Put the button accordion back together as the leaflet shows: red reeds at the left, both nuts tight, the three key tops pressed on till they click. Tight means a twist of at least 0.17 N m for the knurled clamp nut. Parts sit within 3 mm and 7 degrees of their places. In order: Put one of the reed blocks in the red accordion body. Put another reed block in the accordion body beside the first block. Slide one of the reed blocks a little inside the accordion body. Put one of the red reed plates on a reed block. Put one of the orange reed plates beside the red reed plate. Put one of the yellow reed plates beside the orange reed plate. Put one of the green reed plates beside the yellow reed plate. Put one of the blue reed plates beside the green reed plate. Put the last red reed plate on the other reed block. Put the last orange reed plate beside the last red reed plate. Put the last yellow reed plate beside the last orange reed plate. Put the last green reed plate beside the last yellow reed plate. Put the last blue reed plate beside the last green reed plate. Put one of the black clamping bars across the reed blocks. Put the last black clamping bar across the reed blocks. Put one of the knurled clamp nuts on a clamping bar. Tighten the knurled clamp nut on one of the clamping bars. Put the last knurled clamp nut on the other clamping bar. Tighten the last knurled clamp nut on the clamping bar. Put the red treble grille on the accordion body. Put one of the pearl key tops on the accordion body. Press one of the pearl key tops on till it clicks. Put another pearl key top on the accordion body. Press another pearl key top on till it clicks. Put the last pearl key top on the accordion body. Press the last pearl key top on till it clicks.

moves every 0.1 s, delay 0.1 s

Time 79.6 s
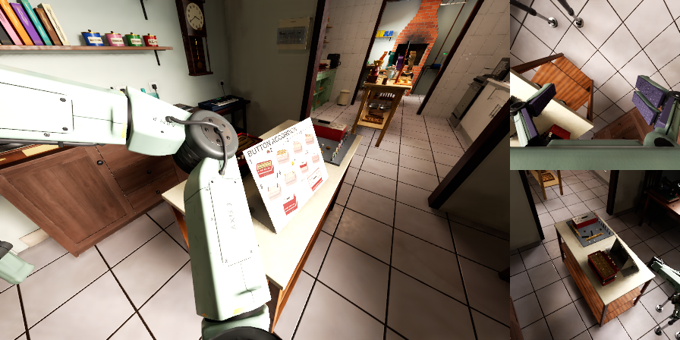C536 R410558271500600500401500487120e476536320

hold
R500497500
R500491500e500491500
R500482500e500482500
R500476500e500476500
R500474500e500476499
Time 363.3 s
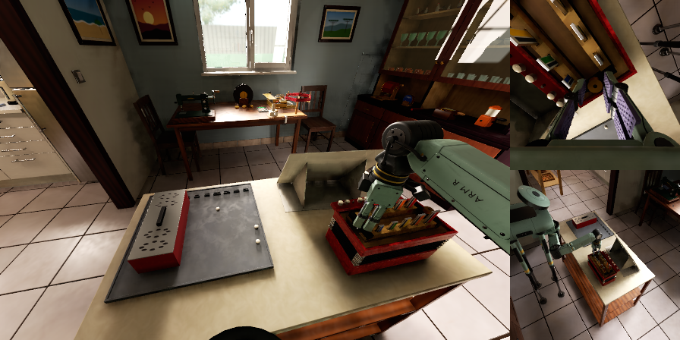C536 R575598327500600500463500407029e581554238

R500501500500491500500e499497500
R500500500500529500500
R500500500500548500500
R500500500500552500500
R500500500500553500500e494485498
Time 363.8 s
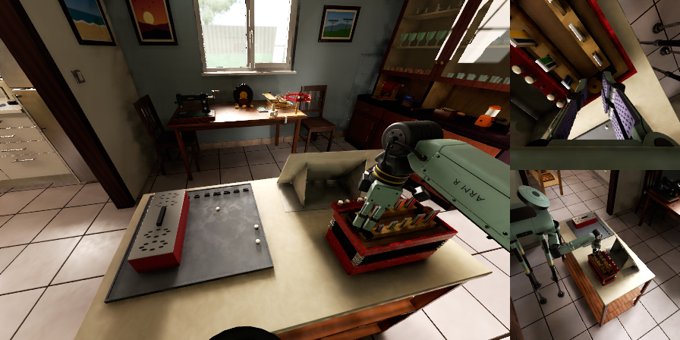C535 R575598327500600500445500417023e581552238

R500500500499545500515e497493500
R500500500499510500506
R500500500500472500500
R500500500500452500500
R500500500500448500500
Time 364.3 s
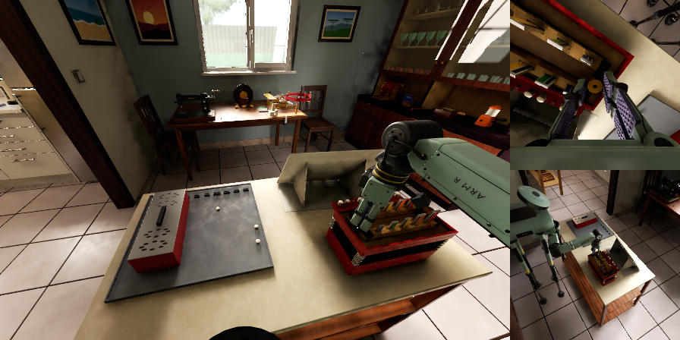C536 R575598327500600500430500428029e580550238

R500500501500448500500
R500500500500455500490
R500500500500490500500e499497499
R500500500500528500500
R500500500500548500500
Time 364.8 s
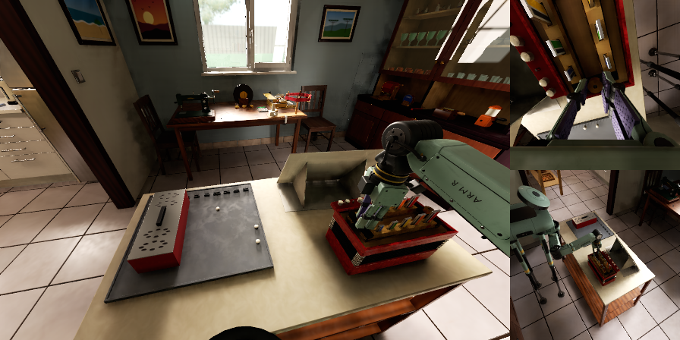C535 R575598327500600500478500402023e582556239

R500500500500552500500
R500500500500552500500e495487498
R500500500500547500515e500500500
R500500500500523500506
R499500500500498500500
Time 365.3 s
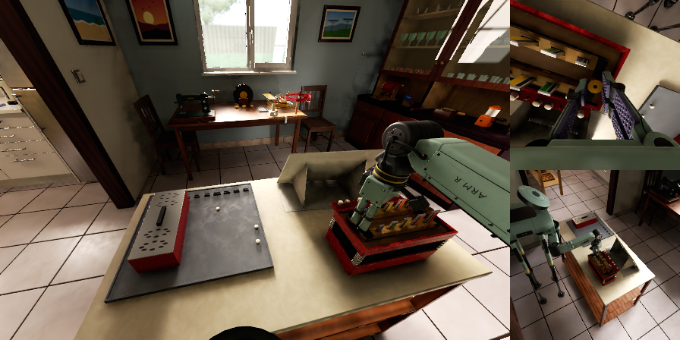C535 R575598327500600500411500454025e579549237

R500500500500486500500
R500500500500483500500e503508502
R500500500500483500500
R500500500500480500500
R500500500500469500500
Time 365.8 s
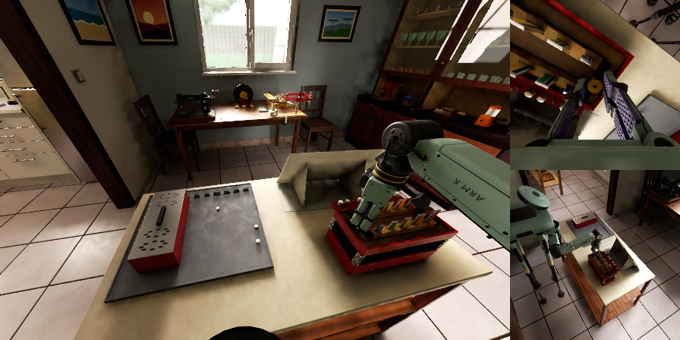C536 R575598327500600500426500433029e581552238

R500500500500457500500
R500500500500450500500e502506502
R500500500500455500490e500499500
R500500500500491499500
R500500500500528500500
